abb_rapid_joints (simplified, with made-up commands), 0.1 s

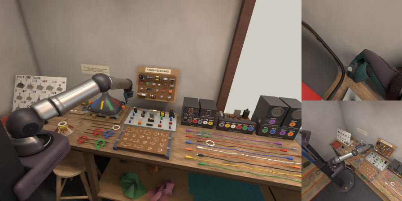R joints 28 79 36 39 -15 35 -34, 800 -135 72, 1 3 -100, 96 26 2, 6, tips 15 31 124, 15 60 126, 7 45 63, -10 42 56, -22 41 51. Torso joints 683. Base. Camera -330 -552 708, 87 16 -46, 20 -98 3
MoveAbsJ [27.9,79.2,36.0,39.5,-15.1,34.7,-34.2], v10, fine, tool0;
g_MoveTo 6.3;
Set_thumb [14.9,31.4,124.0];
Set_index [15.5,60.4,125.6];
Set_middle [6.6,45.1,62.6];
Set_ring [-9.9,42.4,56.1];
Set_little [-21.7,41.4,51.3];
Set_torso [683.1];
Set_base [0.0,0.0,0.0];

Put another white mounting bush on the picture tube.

MoveAbsJ [27.9,78.9,36.0,39.5,-15.1,34.9,-34.1], v20, fine, tool0;
g_MoveTo 10.7;
Set_thumb [15.0,27.4,124.0];
Set_index [14.5,64.4,125.6];
Set_middle [6.5,45.2,63.0];
Set_ring [-10.4,41.9,56.6];
Set_little [-21.1,40.6,51.9];
Set_base [0.1,0.0,0.0];
